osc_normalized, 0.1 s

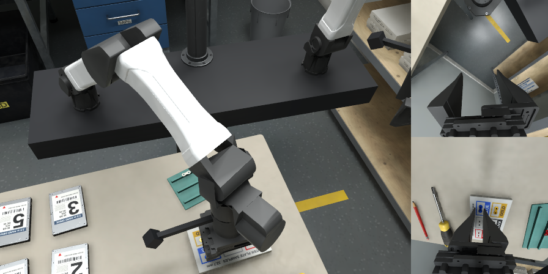R 483 -89 35, 11 6 -99, -99 -4 -11, 18. L 340 320 198, 2 1 -100, -78 62 -1, 75. Camera 713 -149 726, -58 13 -80, 22 98 1

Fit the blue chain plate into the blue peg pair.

[-0.036, -0.045, 0.077, 0.002, -0.002, -0.005, 0.53, 0.000, 0.000, 0.000, 0.000, 0.000, 0.000, -1.00]
